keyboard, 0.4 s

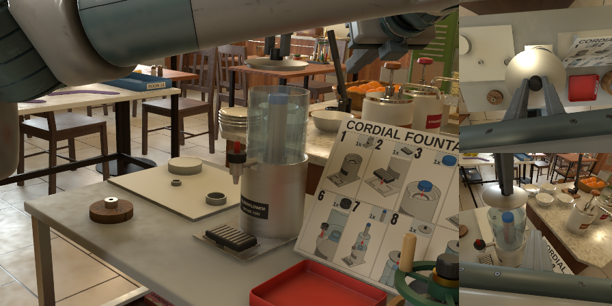R 232 106 950, -16 50 85, 98 0 19, 0. L 103 94 1088, 0 100 0, 78 1 -63, 27. Base. Camera 1290, 1 28 96, 100 -3 0

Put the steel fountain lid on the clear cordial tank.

R> w1 L> d2 f26 s6 x27
